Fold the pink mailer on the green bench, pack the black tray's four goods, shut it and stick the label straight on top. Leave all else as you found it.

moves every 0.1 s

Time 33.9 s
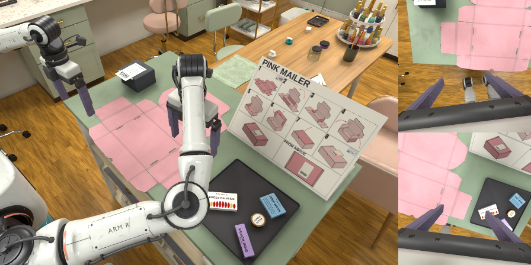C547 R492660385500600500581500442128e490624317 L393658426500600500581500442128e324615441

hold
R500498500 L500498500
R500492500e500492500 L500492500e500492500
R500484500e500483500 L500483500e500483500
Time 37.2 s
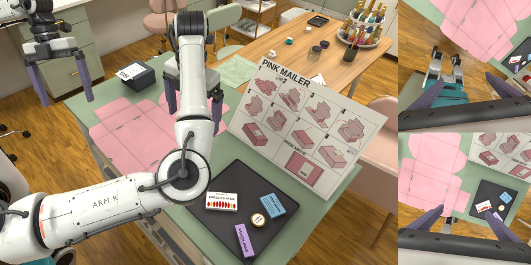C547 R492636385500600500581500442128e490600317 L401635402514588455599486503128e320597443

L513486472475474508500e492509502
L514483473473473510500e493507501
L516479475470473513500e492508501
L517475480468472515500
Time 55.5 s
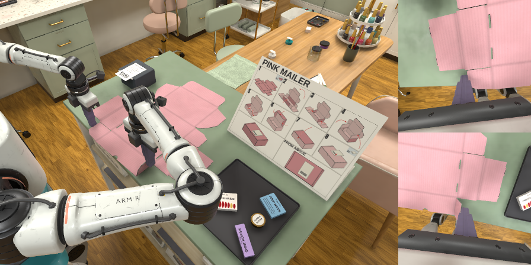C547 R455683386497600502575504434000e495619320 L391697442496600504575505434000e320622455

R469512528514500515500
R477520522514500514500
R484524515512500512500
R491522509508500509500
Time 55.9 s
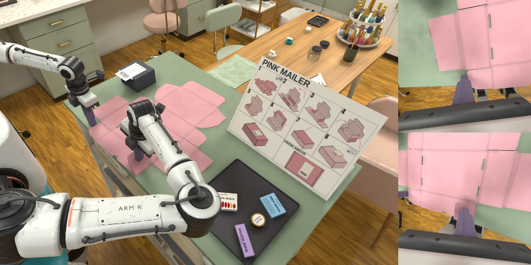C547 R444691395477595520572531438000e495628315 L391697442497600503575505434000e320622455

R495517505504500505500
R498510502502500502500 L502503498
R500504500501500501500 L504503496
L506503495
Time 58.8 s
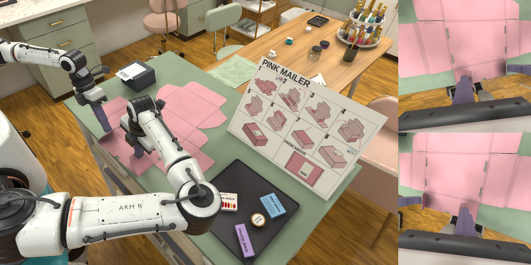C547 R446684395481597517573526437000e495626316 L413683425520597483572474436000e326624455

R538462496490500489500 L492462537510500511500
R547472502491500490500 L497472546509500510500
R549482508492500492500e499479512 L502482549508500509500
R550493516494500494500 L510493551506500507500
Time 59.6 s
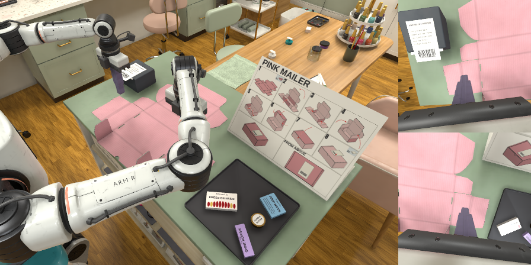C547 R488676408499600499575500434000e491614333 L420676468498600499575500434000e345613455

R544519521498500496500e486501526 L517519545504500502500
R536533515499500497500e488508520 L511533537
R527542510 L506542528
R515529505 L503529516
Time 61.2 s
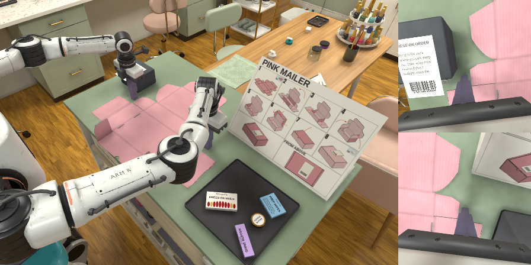C547 R504697414503600498575496434000e485622343 L425697482497600503575504434000e359622450

R497505502 L502505497500500500500
R494504505 L505504495
R491504507 L508504493
R489504509 L510504491
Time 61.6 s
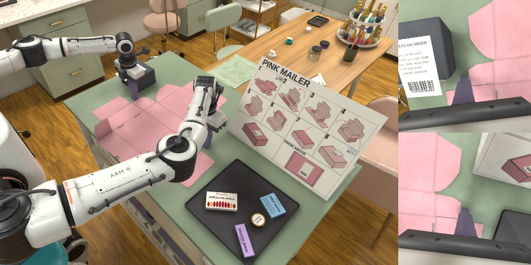C547 R503697414504600497575495434000e484622344 L427697481497600504575505434000e360622450

L508504493
R494503505
R494496505 L504503496
R493489505
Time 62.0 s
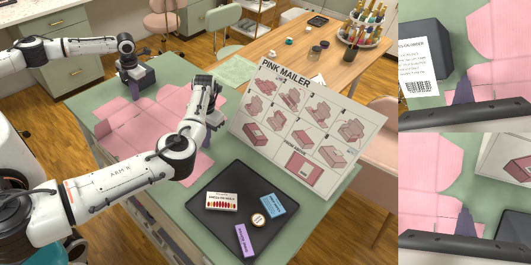C547 R502696415504600496575495434000e483622345 L427697481496600504575505434000e361622449

R492480508
R489477510
R483476515502499502500 L503503497
R477477521503499503500 L502503498
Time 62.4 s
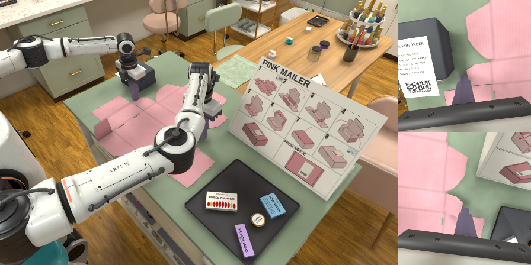C547 R499686418504600497575495434000e483617346 L427697481497600504575505434000e361622449

R469484528506499507500 L501503499
R463495532510499512500e495501507 L501503499
R466510530512500514500e499510499
R472514526514500515500
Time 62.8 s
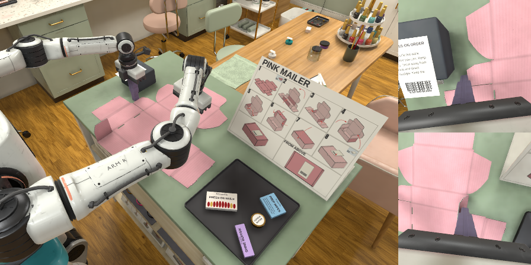C547 R486684429490599508575513435000e481617349 L427697481497600503575504434000e360622450

R478520520513500514500
R485523514510500511500
R492521508507500507500
R496517504504500504500
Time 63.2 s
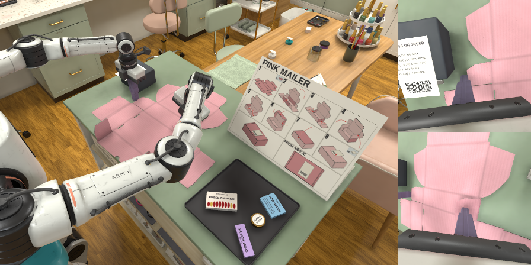C547 R479694435473593524571536439000e481626346 L427697481497600503575504434000e360622450

R499509502502500502500 L502503498
R500504501 L504503496
L505503495
L507503494
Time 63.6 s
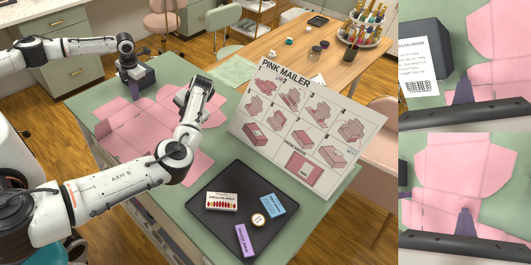C547 R478695435472593525570537439000e481628346 L427697481497600504575505435000e361622449

hold
L507502494
L506496494
L507489493
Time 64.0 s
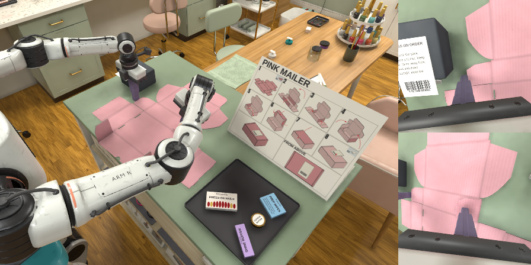C547 R479694435472593524570537439000e481628346 L428696480496600504575505435000e361621449

L508481493
L511477491
L515475487
L521476481497501497500
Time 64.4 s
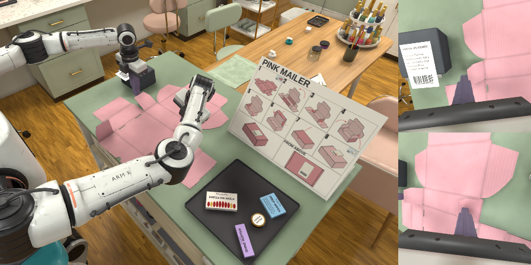C547 R479694435473593525570537439000e481628346 L431686477497600503576505435000e362617449

L528484475493501493500
L533494470489501489500e504502497
L535510468487501486500e501509499
L532525471487501486500e498521498
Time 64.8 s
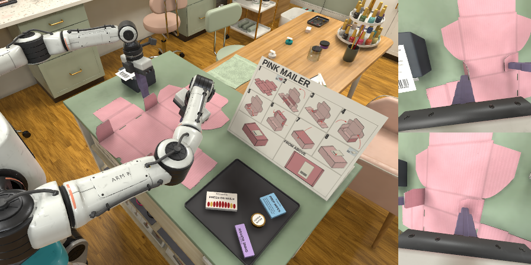C547 R479694435472593525570537439000e481628346 L444685465513598489574483435000e365617448

L523525481488500487500
L514522487490500489500
L508521493493500492500
L505517497496500495500
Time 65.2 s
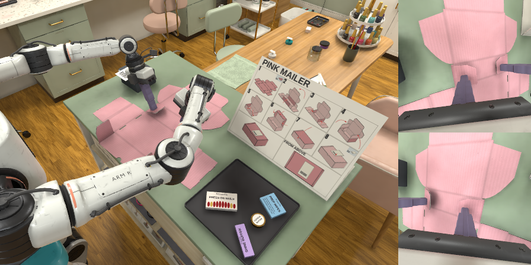C547 R479694435472593525570537439000e481628346 L450693460526594477570465438000e363626447

L502510500
hold
L500502501500500500500
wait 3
R499500500499500500500 L499498501501500501500
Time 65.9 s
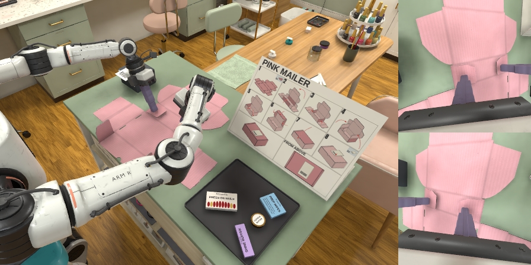C547 R479694435472593525570537439000e481628346 L450695460528593475569462439000e362628447

R501483498496499496500 L497481502504500505500
R504463496494497491525 L494462501508500508500
R504455497497488489500 L488456487511499507500
R502459498500478488540 L482461474512499505500e481486511
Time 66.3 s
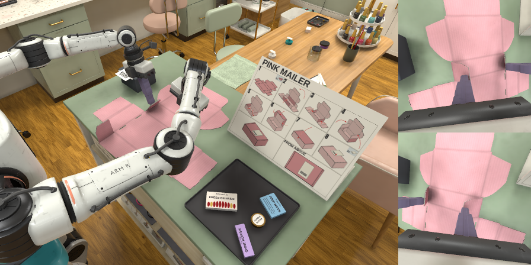C547 R480682434481596518578526444000e481620348 L447682458520597486573475436000e361621449

R502468499501471488540 L481469462512500502500
R504476498502467488540e499482505 L482476452512501500500
R505488497502466489527e500488502 L484487443511504498500
R506499497501466489519e500494499 L488495438509506496500
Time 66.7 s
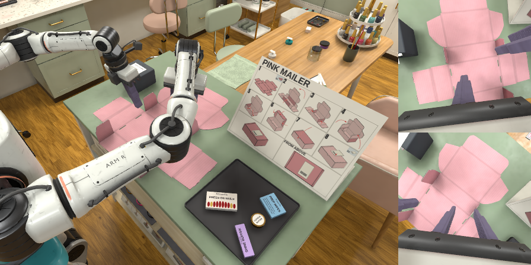C547 R481671433491599514599511487056e481612349 L440671438521598504571487431000e354617453

R507505497500467489500e500498499 L489500436508507496500
R507505497500467489510e501499500 L489501435508507496500
R507505496499466490500e501498499 L489500435509507496500
R507505496498466490511 L489500436509507496500
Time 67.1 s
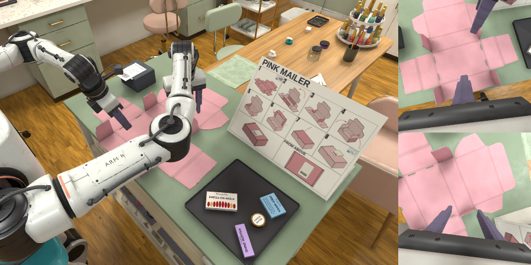C547 R484673432500599512593495538077e481611349 L435671410528595515563493423000e361617450

R506504496497466490500 L489500436509507496500
R506504497497467491500 L489500438509507496500e548491470
R504503498498478494500 L493499458506505498500e535488476
R502501499499492497500 L497500484e513495490
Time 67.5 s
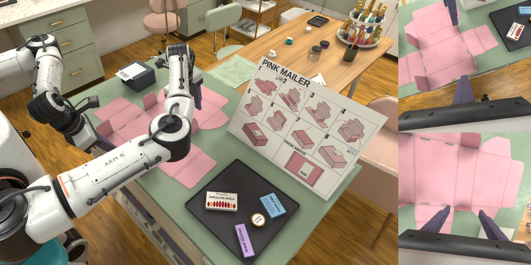C547 R487675431508599510566487574088e481611349 L431671386535590524555500417000e379614439

Le501498499
R499501501500500500500 L500501501499500500500
L500500500
hold
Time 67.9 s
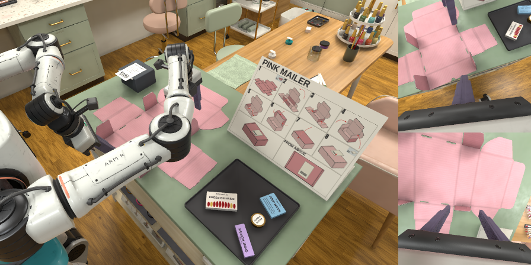C547 R487675431509599510565487575088e481611349 L431671385535590524555500417000e379614439

L501501500
R501510498 L508512495
R503521496 L517525487
R504528496 L523532483
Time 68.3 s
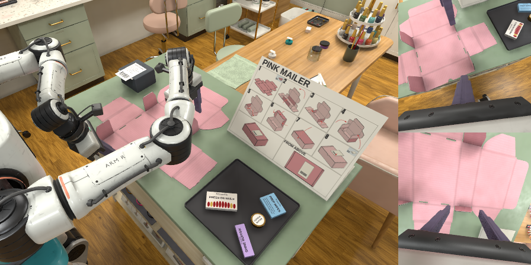C547 R487679430509599510565487575088e482613348 L435676383535591524555500417000e382617436

R503528496e502512495 L524532484
R500522494e503508496 L521525490
R497513492e505505492 L517516496500500499500
R495502492e506500492 L513504503501500497500
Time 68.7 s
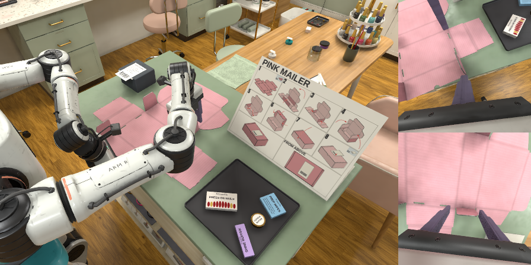C547 R487689427509599510565487575088e483617346 L444687378535591524556501417000e387622430

R493492492500500500496 L511492507503500495500
R492487491 L510487511504500493500
R491488490499500501489 L511488514505499493500
R490492490 L512490517505498493500
